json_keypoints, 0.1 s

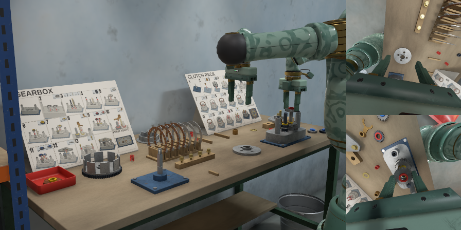R 369 -77 143, -2 0 -100, -98 18 2, 45. L 377 267 217, 1 0 -100, 100 -2 1, 67. Base. Camera -477 1364 466, 72 -65 -22, -67 -74 0
{"right": {"points": [371.2, -77.1, 263.0, 401.4, -82.5, 142.4, 337.2, -70.6, 143.5]}, "left": {"points": [375.8, 267.2, 337.1, 420.3, 266.7, 217.4, 333.0, 268.2, 216.8]}, "base": [0.0, 0.0, 0.000]}

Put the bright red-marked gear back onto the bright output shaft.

{"right": {"points": [370.8, -77.8, 248.6, 396.3, -82.3, 128.1, 341.7, -72.1, 129.0]}, "left": {"points": [375.9, 267.2, 337.1, 420.3, 266.7, 217.4, 333.1, 268.2, 216.8]}}
